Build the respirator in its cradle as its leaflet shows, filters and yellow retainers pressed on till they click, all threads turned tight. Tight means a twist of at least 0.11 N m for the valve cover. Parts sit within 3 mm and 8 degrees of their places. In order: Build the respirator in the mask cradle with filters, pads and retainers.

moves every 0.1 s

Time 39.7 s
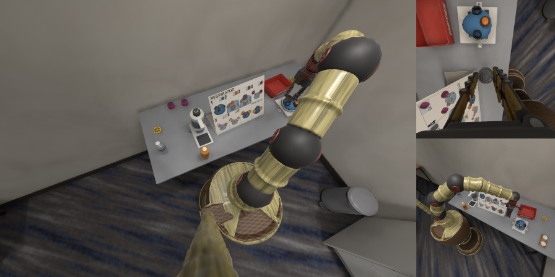C565 R634675405499600499546500411038e583556324

R562517528501494499500
R560523527501494498500
R553528524501495498500
R544531519501496499500
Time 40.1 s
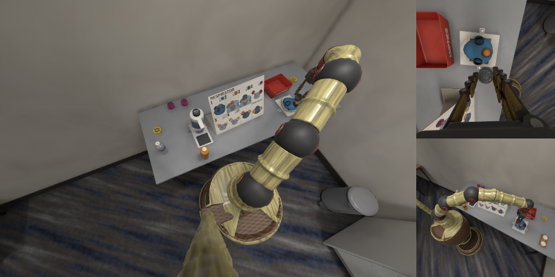C566 R657685416499600499553500415038e598577335

R534531514
R524528510501499499500
R514523506501499498500
R506517503
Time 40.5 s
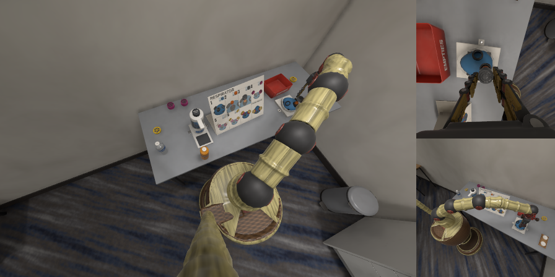C566 R666696420500600500555500416038e605593340

R501510500
R499505499
hold
hold
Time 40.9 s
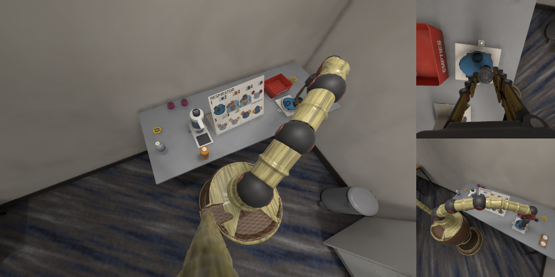C566 R667699421500600500555500416038e606595341

hold
Re504507505
hold
hold
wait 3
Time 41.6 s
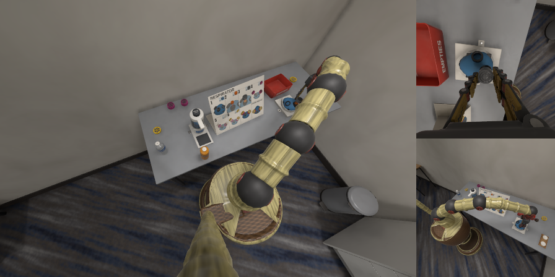C566 R667699421500600500555500416038e606595341

R498497498
R497497497
hold
hold
